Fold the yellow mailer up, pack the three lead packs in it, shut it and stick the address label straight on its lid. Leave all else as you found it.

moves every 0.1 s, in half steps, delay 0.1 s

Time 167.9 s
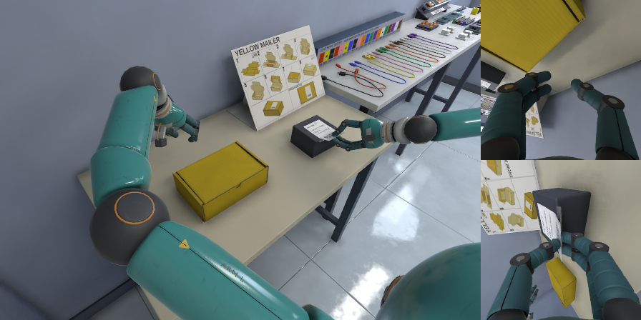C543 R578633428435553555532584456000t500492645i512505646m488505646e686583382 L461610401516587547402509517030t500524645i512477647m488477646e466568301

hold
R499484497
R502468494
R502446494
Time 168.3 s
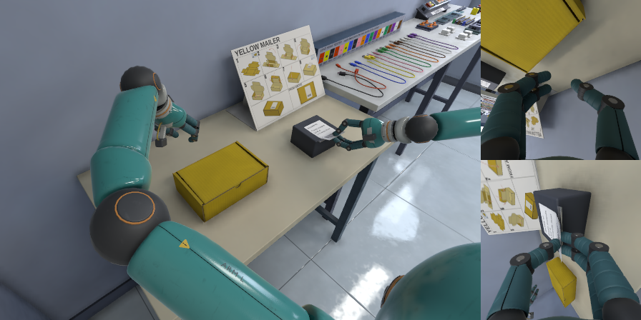C543 R578631428435553555532584456000t500492645i512505646m488505646e686582381 L461610401516587547402509517030t500524645i512477647m488477646e466568301

R496430494
R465436490496500498500
R433452485495498496500
R411472480495498496500
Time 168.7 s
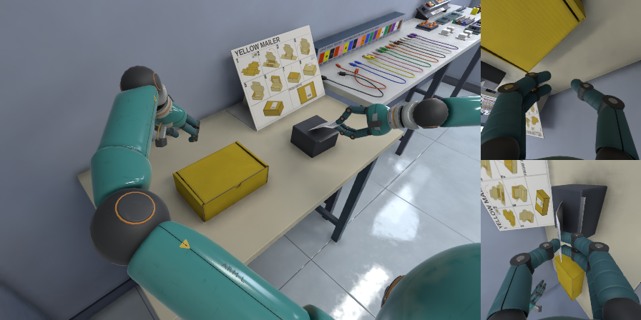C543 R575618426435554554532583455000t500492645i512505646m488505646e686579381 L462609401516587547402509517030t500524645i512477647m488477646e466568301

R400486474495498496500
R399494467e399504549
R402496459502498501500e401504539
R404498454505496504500e403508531
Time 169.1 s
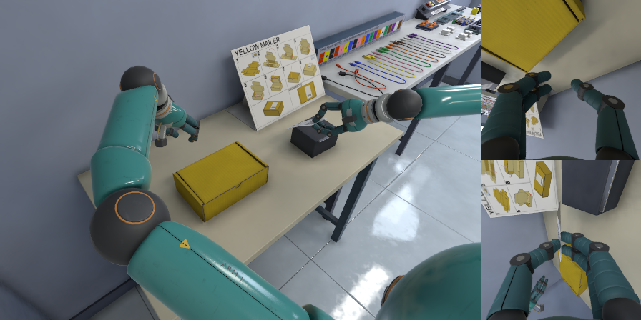C543 R555614420436558551535581453000t500492644i512505646m488505646e666579392 L461610401516587547402509517030t500524645i512477647m488477646e466568301

R405498452e403506525
R406500450505498504500e397508518
R405498452505498504500e398510512
R405498456503496503500e397508503
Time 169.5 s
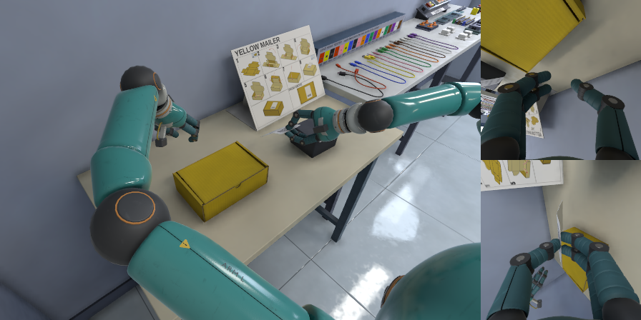C543 R533614410434555552534583456000t500492644i512505646m488505646e644581398 L462610401516587547402509517030t500524645i512477647m488477646e466568301

R405494458e400502495
R415500458500498500500e406502491
R424498460e415502486
R434502460e429500483
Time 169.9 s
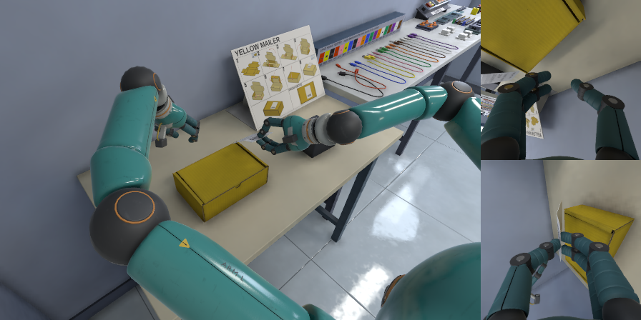C543 R513613400432553551534584458000t500493644i512505646m488505646e622582397 L461610401516587547402509517030t500524645i512477647m488477646e466568301

R445504460e437498480
R450504460
R453508463
R471504477
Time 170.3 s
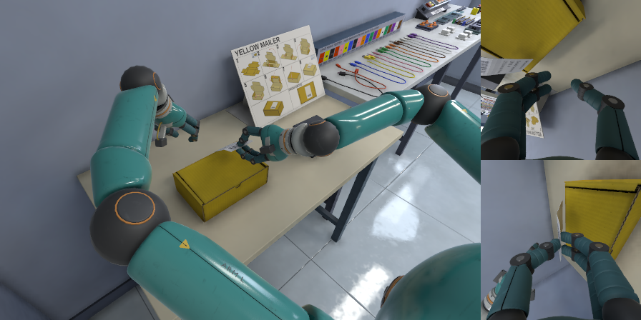C543 R500614392432553551534584458000t500493644i512505646m488505646e607582393 L462610401516587547402509517030t500524645i512477647m488477646e466568301

hold
hold
hold
R498512506500496500500 L508506501502506501500
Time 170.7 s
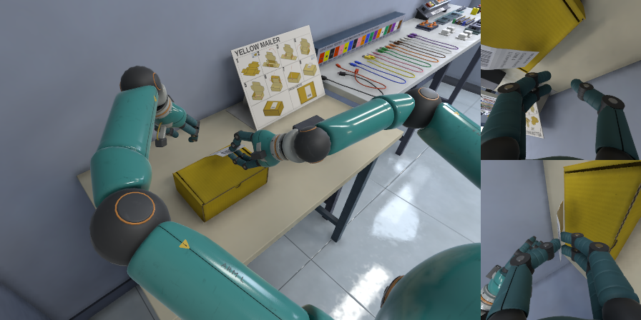C543 R496614389432553551534584458000t500493644i512505646m488505646e603583391 L462610401516587547402509517030t500524645i512477647m488477646e466568301

R496522509500492500500 L516510504504510500500
R497526507 L518512508507512499500
R499528502498496499500 L518510508507512499500
R502526496494498498500 L519512506505512498500
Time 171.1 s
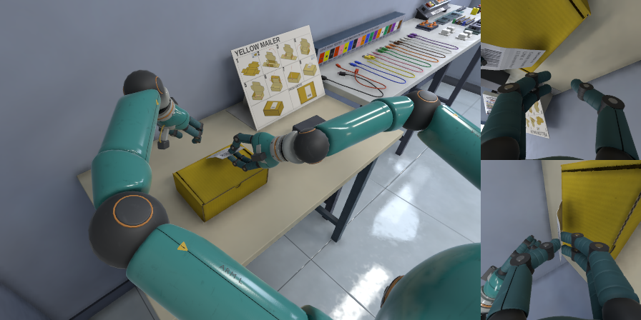C543 R496618390431553548536584459000t500493644i512505646m488505646e604585392 L464611402519585549403508524030t500524645i512477647m488477646e465570301

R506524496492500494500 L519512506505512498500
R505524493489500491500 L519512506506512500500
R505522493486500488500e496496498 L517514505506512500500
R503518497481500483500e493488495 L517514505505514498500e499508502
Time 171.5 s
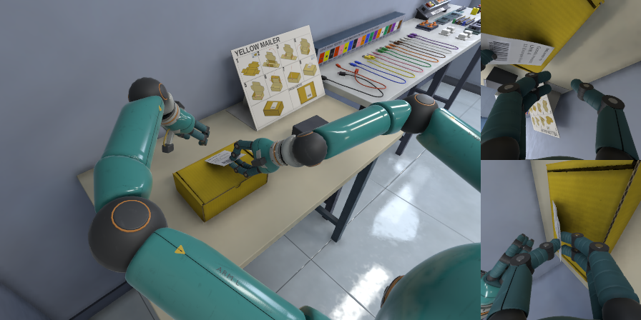C543 R497624389433559544539580454000t500493644i512505646m488505646e604588393 L469614403524583551406508533030t500524645i512477647m488477646e464572300

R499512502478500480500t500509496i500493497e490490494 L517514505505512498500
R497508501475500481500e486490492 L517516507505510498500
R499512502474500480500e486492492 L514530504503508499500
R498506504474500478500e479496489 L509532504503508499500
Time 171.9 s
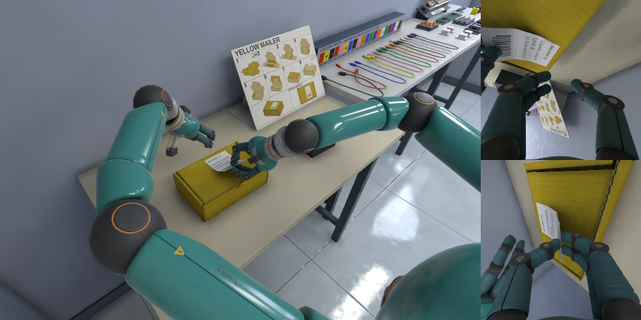C543 R497627388440572535548568444000t500493644i512505646m488505646e602586391 L472616404529581552409507540030t500524645i512477647m488477646e464574301

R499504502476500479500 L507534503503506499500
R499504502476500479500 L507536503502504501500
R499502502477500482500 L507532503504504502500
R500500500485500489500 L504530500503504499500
